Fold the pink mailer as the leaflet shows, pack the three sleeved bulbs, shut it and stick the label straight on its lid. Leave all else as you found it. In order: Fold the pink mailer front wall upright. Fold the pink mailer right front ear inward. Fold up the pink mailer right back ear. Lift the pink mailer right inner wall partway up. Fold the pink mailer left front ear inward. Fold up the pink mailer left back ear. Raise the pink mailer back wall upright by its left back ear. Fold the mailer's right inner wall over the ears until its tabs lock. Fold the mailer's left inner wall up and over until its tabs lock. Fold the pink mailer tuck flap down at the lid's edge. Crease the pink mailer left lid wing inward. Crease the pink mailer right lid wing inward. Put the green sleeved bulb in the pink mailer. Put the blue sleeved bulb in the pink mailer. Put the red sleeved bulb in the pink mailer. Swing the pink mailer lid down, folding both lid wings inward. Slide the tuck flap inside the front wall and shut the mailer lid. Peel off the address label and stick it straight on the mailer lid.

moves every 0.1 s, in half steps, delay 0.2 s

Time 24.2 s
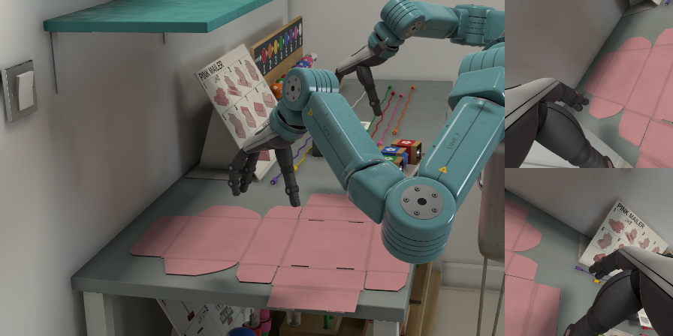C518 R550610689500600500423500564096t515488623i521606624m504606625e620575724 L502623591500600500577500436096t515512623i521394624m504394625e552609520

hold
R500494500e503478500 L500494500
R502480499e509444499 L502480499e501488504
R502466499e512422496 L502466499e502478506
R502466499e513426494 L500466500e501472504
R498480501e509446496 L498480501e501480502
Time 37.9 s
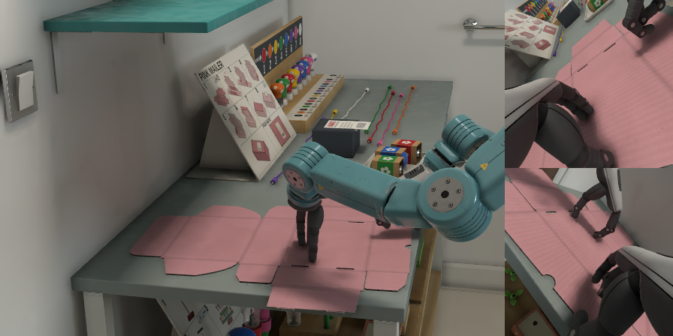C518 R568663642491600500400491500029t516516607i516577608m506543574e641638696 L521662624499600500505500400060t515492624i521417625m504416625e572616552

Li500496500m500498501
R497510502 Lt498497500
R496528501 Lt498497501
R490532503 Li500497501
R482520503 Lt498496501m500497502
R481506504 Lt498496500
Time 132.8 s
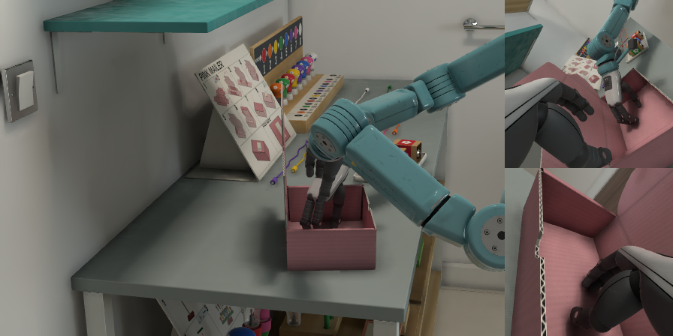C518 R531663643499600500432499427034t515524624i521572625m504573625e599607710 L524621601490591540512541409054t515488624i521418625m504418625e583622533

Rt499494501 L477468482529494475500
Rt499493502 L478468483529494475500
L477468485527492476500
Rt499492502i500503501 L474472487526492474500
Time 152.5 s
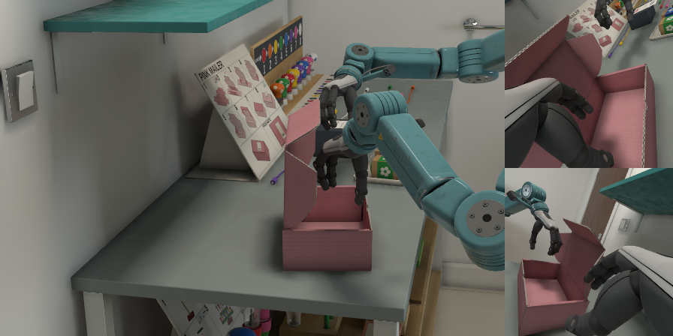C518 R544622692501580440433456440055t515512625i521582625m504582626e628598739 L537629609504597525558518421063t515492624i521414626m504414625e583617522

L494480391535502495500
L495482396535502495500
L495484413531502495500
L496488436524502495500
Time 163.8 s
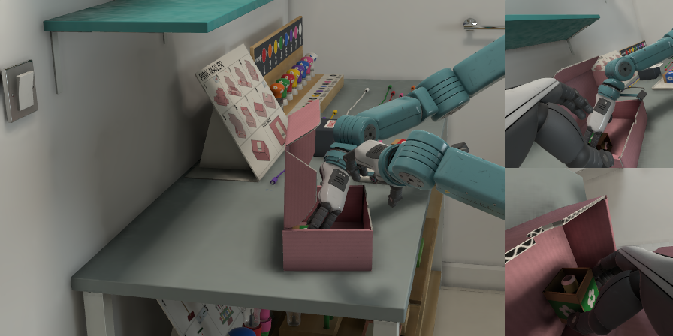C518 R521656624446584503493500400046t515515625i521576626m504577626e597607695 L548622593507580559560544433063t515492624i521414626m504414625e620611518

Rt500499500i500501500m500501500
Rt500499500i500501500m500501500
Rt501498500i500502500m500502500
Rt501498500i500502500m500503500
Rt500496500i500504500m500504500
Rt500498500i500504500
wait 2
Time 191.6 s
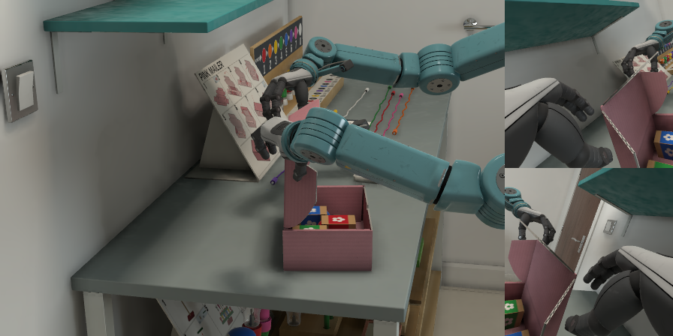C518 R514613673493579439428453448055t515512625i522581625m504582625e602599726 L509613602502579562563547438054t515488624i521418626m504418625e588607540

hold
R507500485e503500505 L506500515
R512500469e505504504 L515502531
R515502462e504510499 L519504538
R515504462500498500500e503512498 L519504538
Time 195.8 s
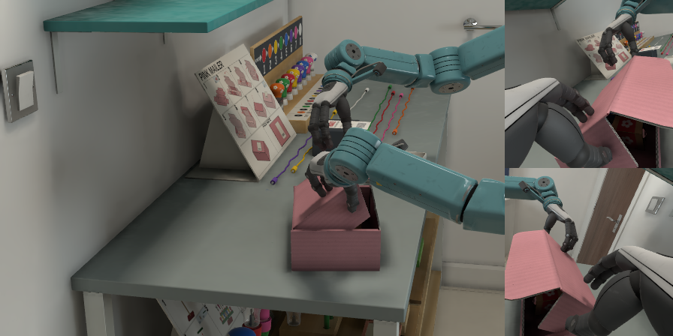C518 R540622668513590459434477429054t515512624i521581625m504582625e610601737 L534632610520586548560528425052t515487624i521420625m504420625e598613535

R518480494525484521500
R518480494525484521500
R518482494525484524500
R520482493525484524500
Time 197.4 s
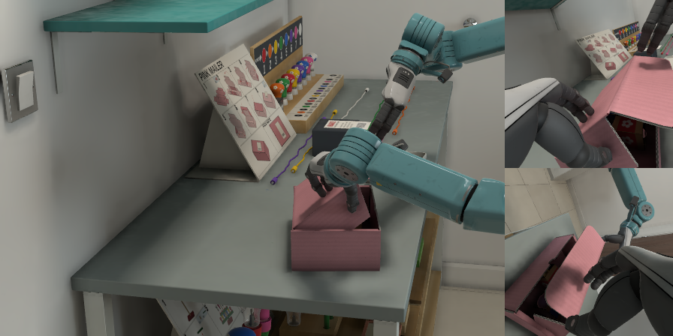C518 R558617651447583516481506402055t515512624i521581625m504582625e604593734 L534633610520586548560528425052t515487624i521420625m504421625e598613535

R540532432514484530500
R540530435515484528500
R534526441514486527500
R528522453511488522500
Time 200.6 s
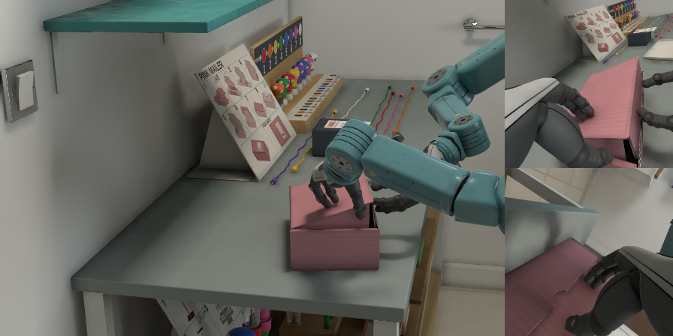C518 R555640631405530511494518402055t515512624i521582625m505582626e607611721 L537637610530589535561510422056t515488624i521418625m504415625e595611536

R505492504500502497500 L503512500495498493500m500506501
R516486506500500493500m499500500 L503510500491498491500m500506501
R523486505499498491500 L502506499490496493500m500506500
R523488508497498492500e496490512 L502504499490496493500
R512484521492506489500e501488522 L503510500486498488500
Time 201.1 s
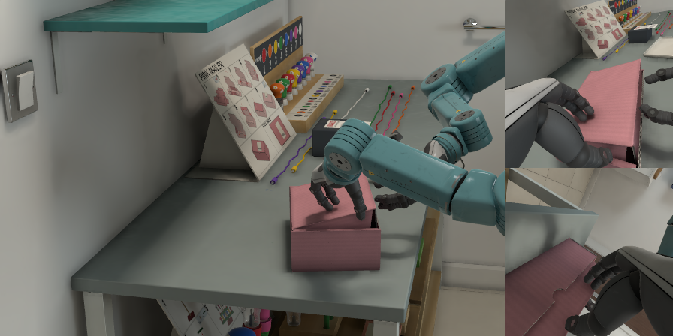C518 R558638632407534510495518402055t515512624i521582625m504582626e606610722 L537637610532589532563505423055t515488624i521418625m504418626e594610536

R500482534484514482500e508488529 L504516502482498486500
R493478542479518478500 L504522502482500486500
R491478546478518479500 L504522502487500489500
R489478547478518479500 L503520500490500490500
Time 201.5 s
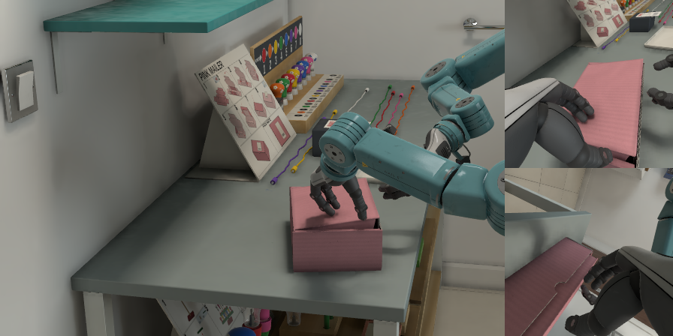C518 R560635639412546513489508401055t515512624i521582625m504582626e608607728 L538640610539589523564492423053t515488624i521418625m504420626e590609539

R491478546479518478500 L503520500491500491500m499500499
R491478546479518478500 L503518500493500493500
R489480547478518479500 Lm499498501
R489480547477518477500
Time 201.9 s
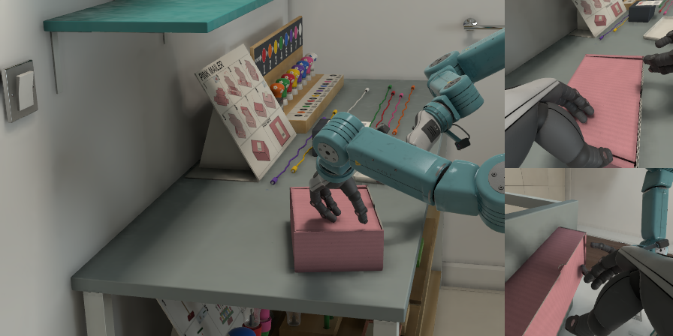C518 R558631649423562516477495403055t515512624i521582625m504582626e611604736 L538642611543588519563486424053t515488624i521418625m504422623e588608541

R489480547478518476500 Lm499497503
R489478547479518478500 Lm499496503
R490480549479518478500 Lm499495503
R491480546481518479500e520470535 Lm498494503
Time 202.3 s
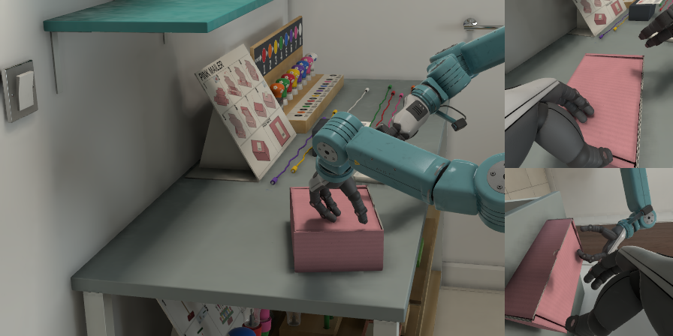C518 R557627659436576514462485409055t515512624i521582625m504582626e616599744 L538642611543588519563486424053t515488624i521418625m505422624e588608541

R489482540482516481500
R493490525 Lm498493503
R497496510495502496500
Lm498492504
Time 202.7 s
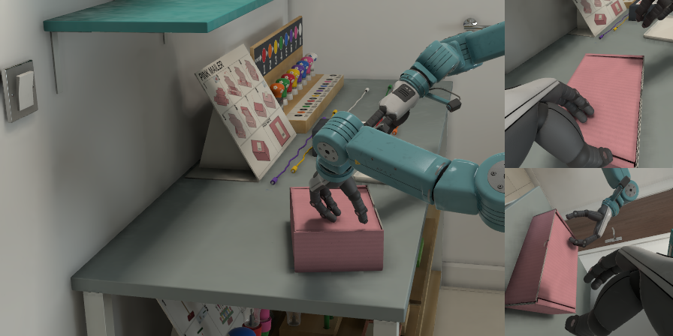C518 R556624667447585510451479415055t515512624i521582625m504582626e619594750 L538641611543588519564486424053t515488624i521418625m504421624e588608541

Lm498491504
R497502500
Lm498490503
R497504500 Lm498489503
R494504499
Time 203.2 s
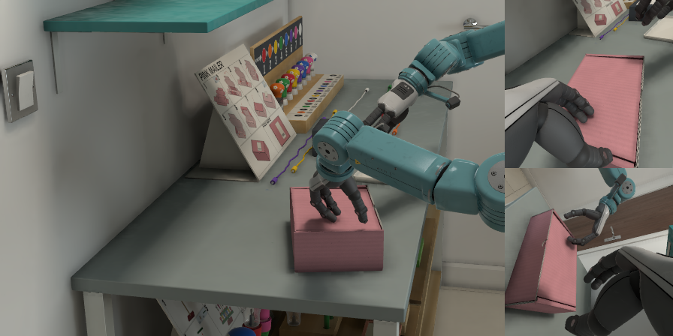C518 R556624667448585509451479415055t515512624i521582625m504582626e620594750 L538641611543588519564486424053t515488624i521418625m504421625e588608541

Lm498488503
R497502500
Lm498487503
L503518498
R499500513500504500500t500505500i500495500m500494499 L503514498m498486502
R502498538494512499500t500511500i500489500m500489499 L503502498m497486502
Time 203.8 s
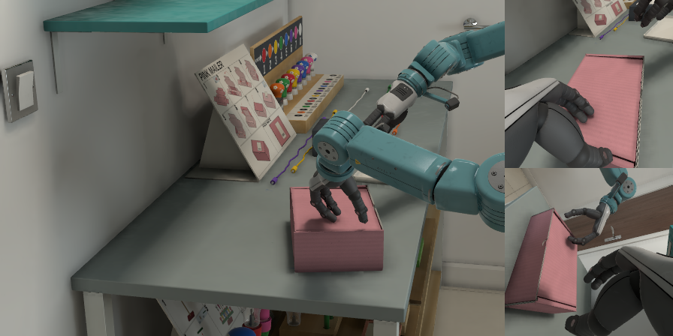C518 R555624667448585509451479415055t515512624i521582625m504582626e620594750 L538641611543588519564486424053t515488624i521418625m504421625e588608541

R507496566490520500500t500512500i500488500m500488500 L503488500m497486502
R512494592487528499500t500511500i500489500m500489500 L501474502
R514494606484532499500t500502500i500498500m500499500 L498464501
R516494609483534497500t501515496i500490498m500495498 L497458500498500501500m502508499
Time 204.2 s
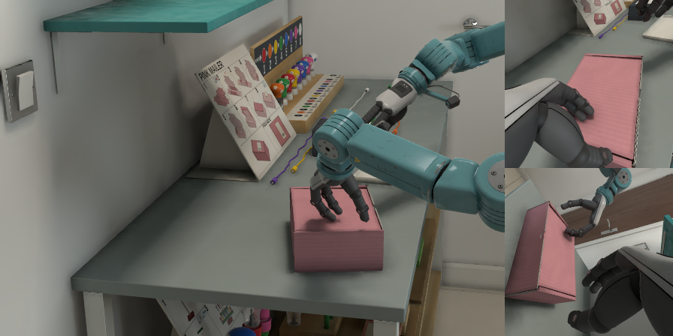C518 R557624677449585510442475422033t515523624i521571625m504571625e630593757 L538639610544588518563484424059t515488624i521418625m502409627e588607540

R514494610484534499500t500502500i500497500m500497500 L496460498498502504500m503511498
R514494613484534499500t500507498i500495499m500497499 L488462494496506508500
R516494612484534499500t502518494i499488496m501493498 L480468492494508512500m501504499
R514492610483534500500t500499500i499500500m501500500 L476480490492510516500
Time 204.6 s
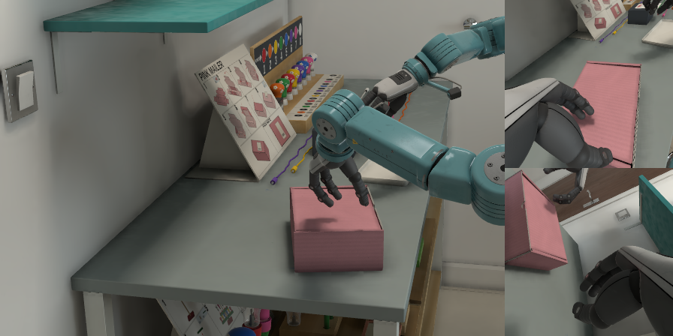C518 R560622700453587512425467442019t516531623i521564625m504566625e649584766 L538631610542589517563484424056t515488624i521418625m504415626e585603540

R514492610483534500500t500506499i500496499m500498500 L476488490490510517500
R514494610484534499500t498487504i501508503m500503502 L475492489490510517500
R514494610484532499500 L475494489492510516500
R514494610484532499500i500506502m500502501 L475494489490510517500
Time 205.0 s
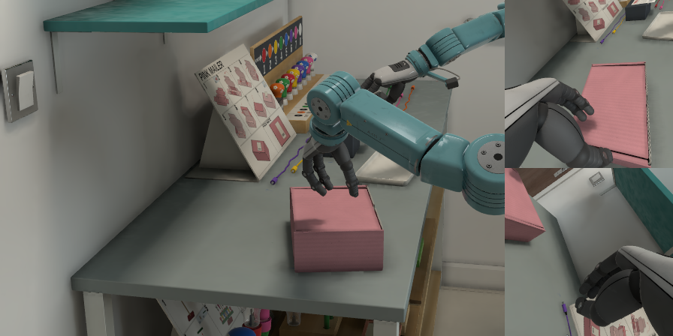C518 R563620724456589512414462467008t516538622i521558623m504563624e665571769 L532627607533594508559486420055t515488624i521418625m504418625e583600542

R516492612484534499500 L475494489490510517500
R516494612483534497500i500501500e537468493 L475492489490510517500
R514494610484534499500 L476494490492510516500
R513492608484534499500 L476494490490510517500
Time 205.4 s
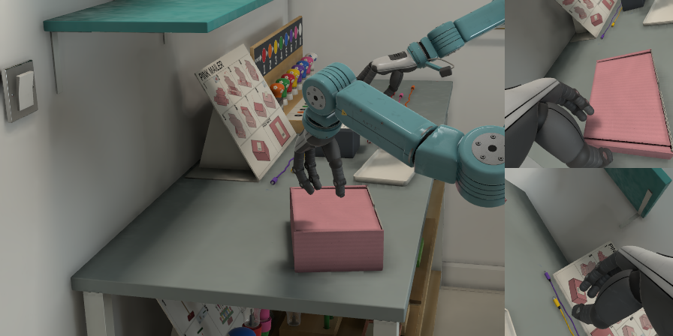C518 R567619748460591512408461493022t515528624i521565626m504565625e674561768 L526626605522598499554487417055t515488624i521418625m504418625e581597542

R513494598484530499500 L477494489492510516500
R511496581487524499500 L479494488490508514500
R507496554493516500500 L484496492493506510500
R502498523 L490498497
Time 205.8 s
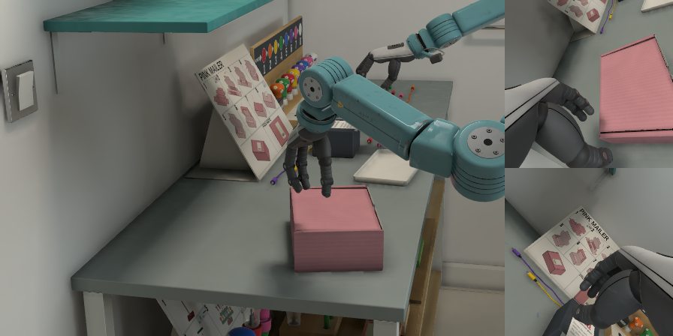C518 R570618769463593510409462519022t515528624i521565625m504565625e678557767 L521624602510599492550488414055t515488624i521418625m504418625e579595543

L497500500
hold
R500500500500502500500
R500500500
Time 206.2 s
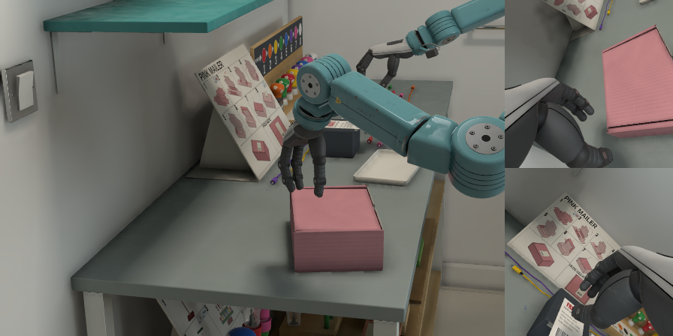C518 R571617774464593509411462524022t515528624i521565625m504565625e678557767 L519624601506599489548487413055t515488624i521418625m504418625e579595543

hold
B498498500
B490489501
B480478502
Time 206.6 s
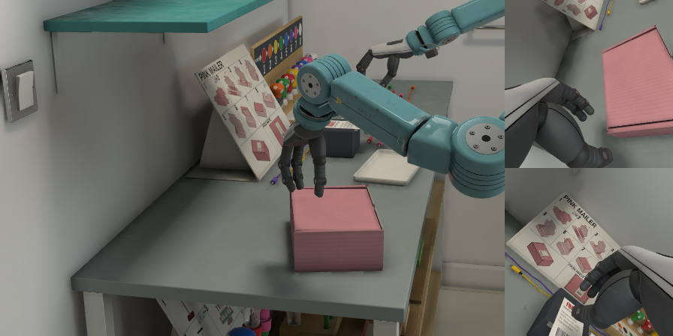C518 R571617774464593510411463525022t515528624i521565625m504565625e678557767 L519624601506599489548487413055t515488624i521418625m504418625e579595543

B474471502
B475472502
B483481501
hold
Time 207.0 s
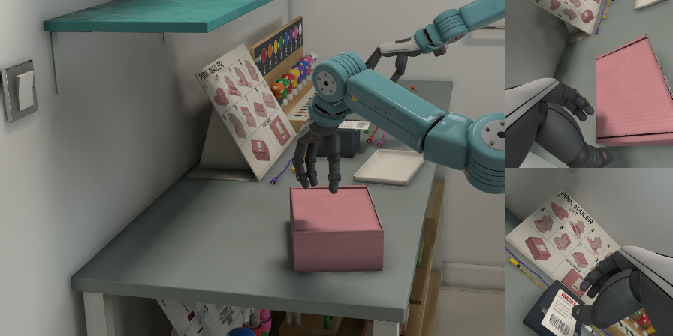C518 R580617782464593509411462525022t515528624i521565625m504565625e689557776 L530623609506599489549488414055t515488624i521418625m504418625e591595552

hold
hold
hold
hold
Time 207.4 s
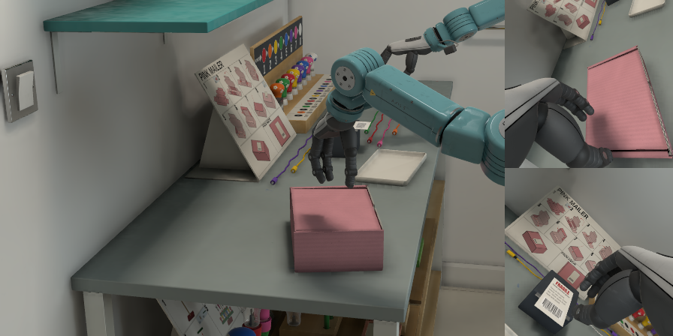C518 R583617784464593510411463524022t515528624i521565625m504565625e690557777 L533624611506599489549487414055t515488624i521418625m504418625e593595553

hold
hold
R500516503503500510500
R499534506507502520500
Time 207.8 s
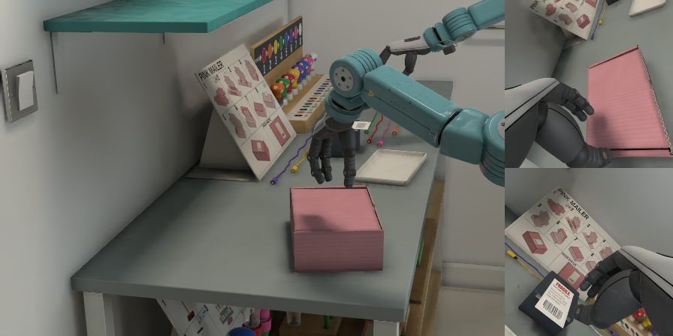C518 R583617784464593510411463525022t515528624i521565625m504565625e690557777 L533624611506599489549487414055t515488624i521418625m504418625e593595553

R498542504506502523500
R497542502506500523500
R497544502507500524500
R496550505509500526500
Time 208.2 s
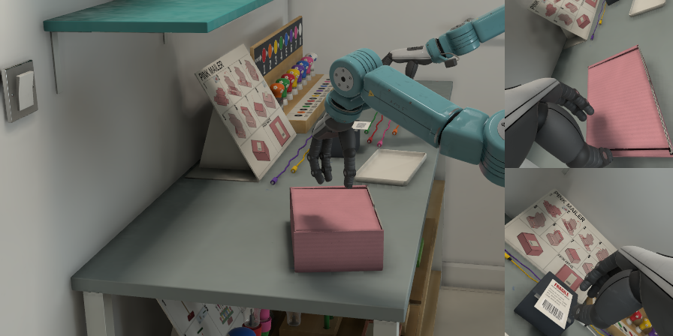C518 R582624785452587513417450524023t515528624i521565625m504565625e691564778 L533624611506599489549488414055t515488624i521418625m504418625e593595553

R495556503509500530500
R492562503509498533500
R490564500509498533500
R488560501508498529500
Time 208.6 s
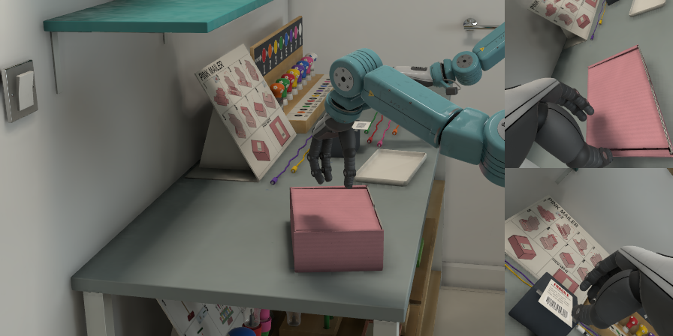C518 R581634787436574519429433520023t515528624i521565625m504565625e683571779 L533624611506599489549487414055t515488624i521418625m504418625e593595553

R488552501507500524500e429548494
R491534501504500517500e451532493
R496514501e478516496
Re494502499
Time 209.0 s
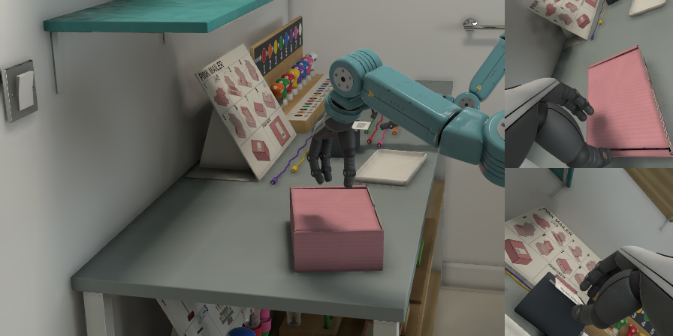C518 R578646787422559521443419515023t515528624i521565625m504565625e669580778 L533624611506599489549487414055t515488624i521418625m504418625e593595553

hold
hold
hold
hold
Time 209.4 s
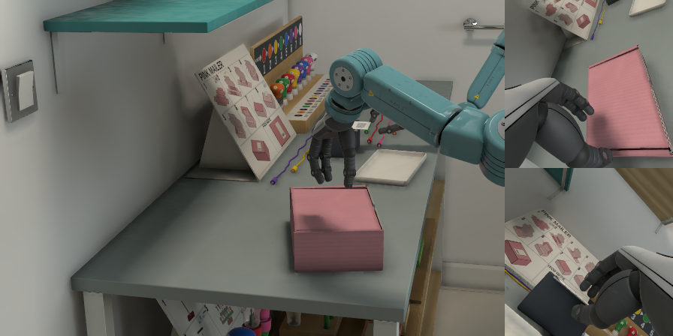C518 R578646787421558521444418515023t515528624i521565625m504565625e669580778 L533624611506599489549487414055t515488624i521418625m504418625e593595553

R500498500
R503496500
hold
hold
hold
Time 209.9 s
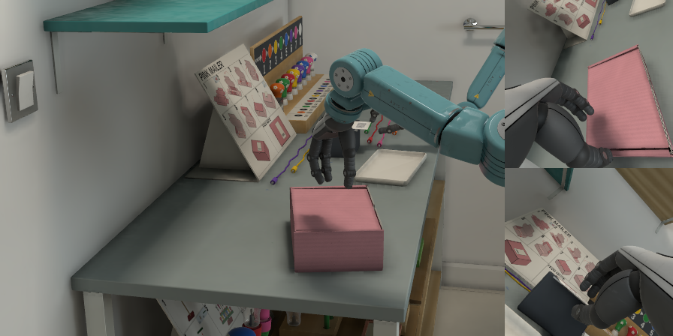C518 R578646787421558522444418515023t515528624i521565625m504565625e669580778 L533624611506599489549487414055t515488624i521418625m504418625e593595553

R490500503
R479502505
R473502507
R473502507
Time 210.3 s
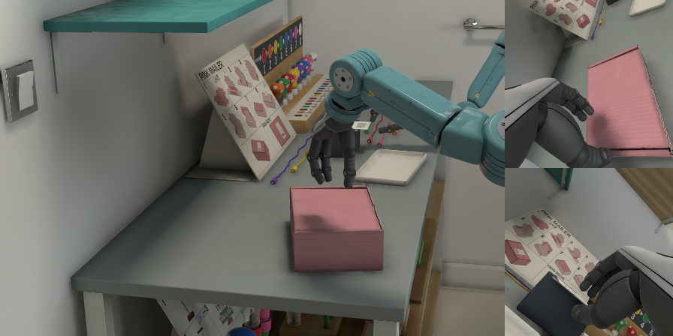C518 R577646787421558521444418515023t515528624i521565625m504565625e668581778 L533624611506599489549487414055t515488624i521418625m504418625e593595553

R476502507
R477502506
hold
R496500501
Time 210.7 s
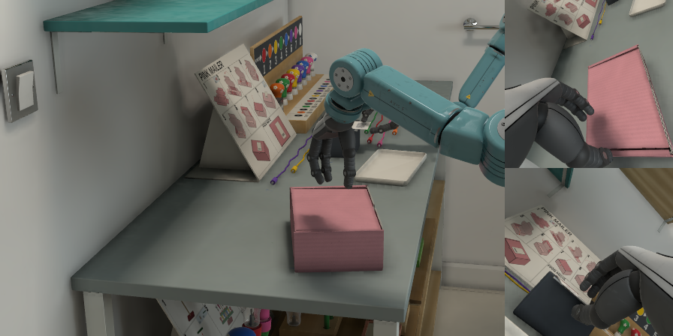C518 R571647789421558521444418515023t515528624i521565625m504565625e664582777 L533624611506599489549487414055t515488624i521418625m504418625e593595553

hold
hold
Rt501506500i500495500m500495500
hold
Rt500505500i500494500m500495500
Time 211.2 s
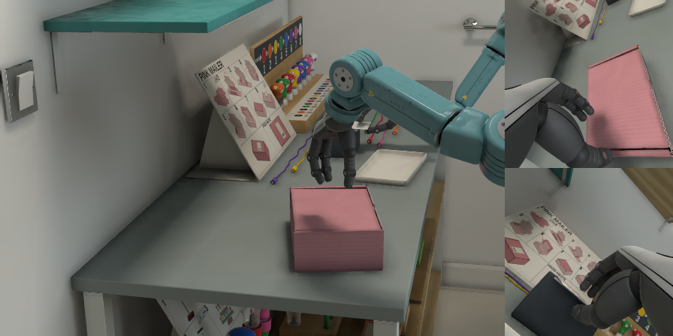C518 R570647789421558521444418515020t515529624i521564626m504564625e664582777 L533624611506599489549487414055t515488624i521418625m504418625e593595553

Rt500505500i500494500m500495500
Rt500504500i500494500m500495500
Rt500505500i500494500m500495500
Rt500505500i500494500m500495500
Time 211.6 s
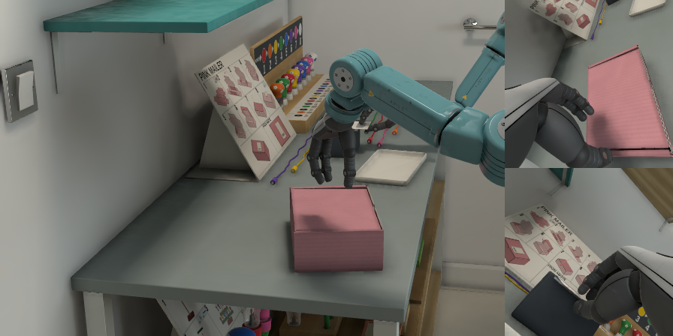C518 R570647789421558521444418515006t515536624i521557626m504557625e664582777 L533624611506599489549487414055t515488624i521418625m504418625e593595553

Rt500505500i500498500m500495500
Rt500502499i500496498m500499499
Rt501508497i499493497m500497498
Rt501515494i499491496m500496497
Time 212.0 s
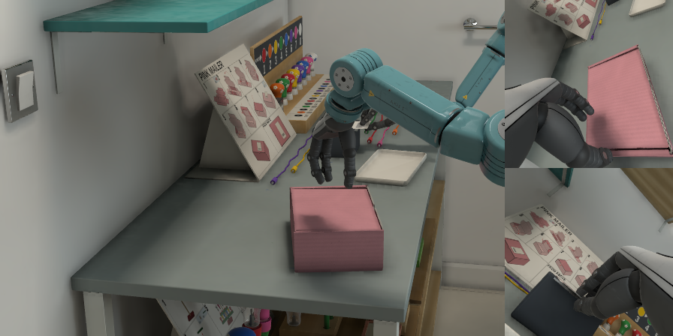C518 R570646789421558522444418515003t515536626i521553626m504554626e664582777 L533624611506599489549488414055t515488624i521418625m504418625e593595553

Rt502520493i499490496m500496498
R500496500m500496498
R500484500t502516494i499490495 L498502501
R502468499i499490495 L500504500
